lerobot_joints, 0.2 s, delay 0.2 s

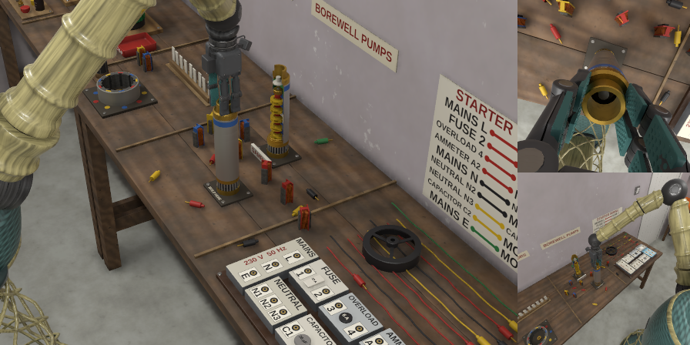R joints 149 23 22 113 -40 -51 51, 674 -195 269, -1 0 -100, -25 -97 0, 39. Torso joints 638. Base. Camera -387 -1409 1248, 56 58 -59, 72 -70 -1
{"j1.pos": 148.8, "j2.pos": 22.8, "j3.pos": 21.7, "j4.pos": 112.6, "j5.pos": -39.7, "j6.pos": -50.8, "j7.pos": 51.0, "grip.pos": 35, "t1.pos": 638.2, "forward.pos": 0.0, "left.pos": 0.0, "turn_left.pos": 0.0}

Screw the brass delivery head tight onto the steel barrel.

{"j1.pos": 152.0, "j2.pos": 12.2, "j3.pos": 12.8, "j4.pos": 112.7, "j5.pos": -24.5, "j6.pos": -44.4, "j7.pos": 86.7, "grip.pos": 0, "t1.pos": 639.3, "forward.pos": 0.1, "left.pos": 0.0, "turn_left.pos": 0.0}
